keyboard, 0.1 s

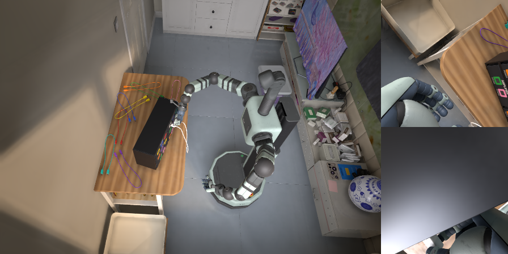R -30 1480 983, -32 6 -95, -3 100 7, 2, tips 14 28 104, 13 47 106, 6 38 53, -8 37 47. L 168 1439 580, -36 19 91, 40 -86 33, 24, tips 12 -21 104, 18 -58 106, 3 -57 105, -10 -58 102. Base. Camera 1658, 5 83 55, 100 -5 0

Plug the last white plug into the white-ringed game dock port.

R> d2 x2 thumb 0 -3 0 index 0 2 1 L> x1
